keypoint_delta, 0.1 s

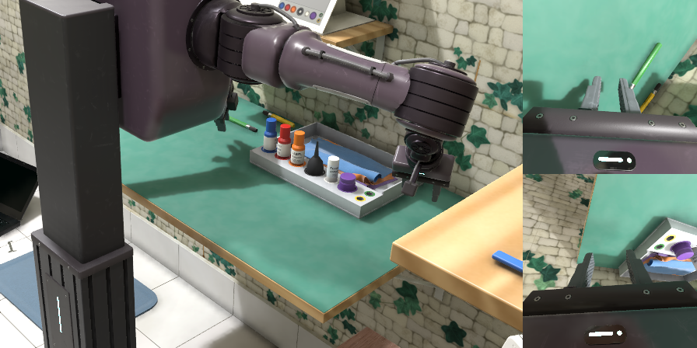R 362 731 1305, 18 86 47, -94 0 35, 47. L -60 793 1742, 10 86 51, 19 -52 84, 25. Base. Camera 852, 2 48 88, 100 -5 0

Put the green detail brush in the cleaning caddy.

R500500500500500500500500500 L518501520485508494475503494 B500500500
